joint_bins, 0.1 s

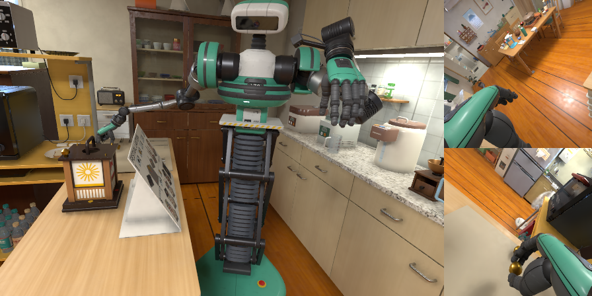R joints -48 22 72 74 59 -43 -11, -65 -761 910, 0 0 -100, 38 -92 0, 18, tips 15 28 124, 24 61 126, 6 63 125, -9 41 57, -21 40 52. L joints 61 33 -35 103 41 -103 37, 535 167 1268, 0 0 -100, -100 0 0, 96, tips 15 12 123, 21 -106 124, 4 -106 125, -13 -107 122, -28 -104 102. Torso joints 436. Base. Camera 1145 -35 1367, -95 -8 -32, -10 99 6

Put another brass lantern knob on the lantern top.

126 126 129 136 131 126 124 9 128 128 128 128 128 128 128 128 128 128 128 128 128 128 128 128 128 128 128 128 128 128 255 128 128 128 128 128 128 128 128 128 128 128 128 128 128 128 128 128 128 128
